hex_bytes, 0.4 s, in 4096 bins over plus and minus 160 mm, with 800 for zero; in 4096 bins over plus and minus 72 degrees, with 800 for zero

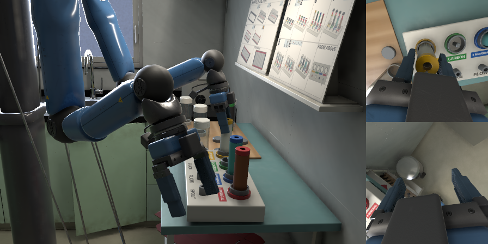R 29 308 546, 36 88 -30, -63 0 -78, 94. L 153 331 1061, 25 97 -9, -32 0 -95, 46. Base. Camera 486, 1 28 96, 100 -2 0

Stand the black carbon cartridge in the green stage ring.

8008008008008008000008077FF7C5800800800831800800800
